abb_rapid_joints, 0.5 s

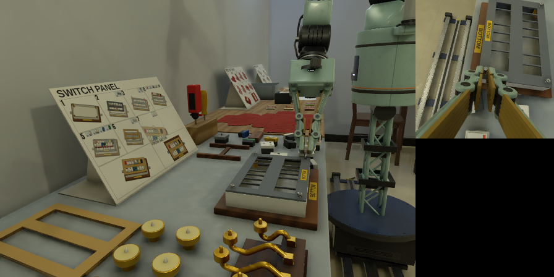R joints -67 66 107 -29 -29 6, 313 856 85, -1 59 -81, 100 1 0, 7. Torso joints 345. Base. Camera 280 1595 304, 38 -89 -26, -92 -38 -5
MoveAbsJ [-66.5,65.7,106.8,-29.2,-29.4,5.9], vmax, fine, tool0;
g_MoveTo 7.2;
Set_torso [344.7];
Set_base [0.0,0.0,0.0];

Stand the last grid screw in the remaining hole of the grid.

MoveAbsJ [-66.6,66.8,106.5,-28.5,-30.1,5.1], vmax, fine, tool0;
g_MoveTo 5.1;
Set_base [0.1,0.0,0.0];
